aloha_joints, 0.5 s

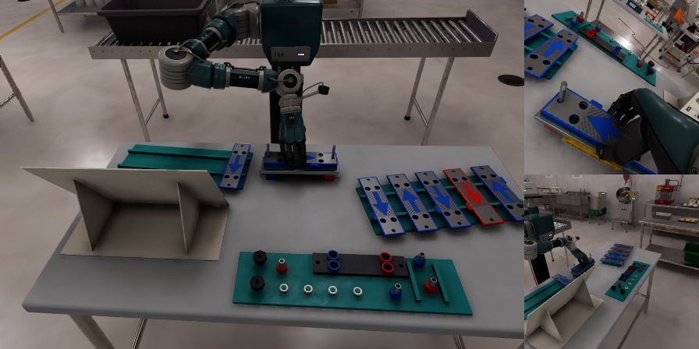R joints 87 26 -102 123 41 -79 105, 459 59 72, 0 13 -99, 100 3 1, 51, tips 15 12 124, 21 78 126, 4 78 126, -12 78 122, -27 74 110. Torso joints 704. Base. Camera 1315 31 751, -75 -8 -66, -8 100 -4
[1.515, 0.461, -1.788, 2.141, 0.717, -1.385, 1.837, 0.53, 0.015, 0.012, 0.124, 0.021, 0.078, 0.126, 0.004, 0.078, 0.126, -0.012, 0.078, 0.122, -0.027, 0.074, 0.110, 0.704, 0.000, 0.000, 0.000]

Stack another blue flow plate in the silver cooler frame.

[1.505, 0.459, -1.793, 2.137, 0.704, -1.383, 1.840, 0.66, 0.015, 0.005, 0.124, 0.021, 0.087, 0.126, 0.004, 0.087, 0.126, -0.012, 0.086, 0.122, -0.027, 0.083, 0.110, 0.704, 0.000, 0.000, 0.000]
